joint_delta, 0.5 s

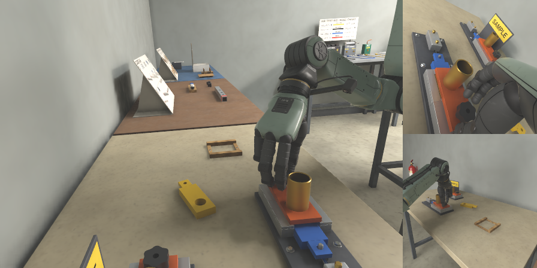R joints -32 -4 121 18 -83 -26, 408 301 71, 2 3 -100, 48 88 4, 47, tips 19 23 149, 31 89 150, 8 89 150, -13 49 79. Torso joints 705. Camera 462 799 351, 21 -91 -35, -98 -20 -6

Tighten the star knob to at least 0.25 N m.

R500500499500500500491t500505500i500495500m500495500r500500499
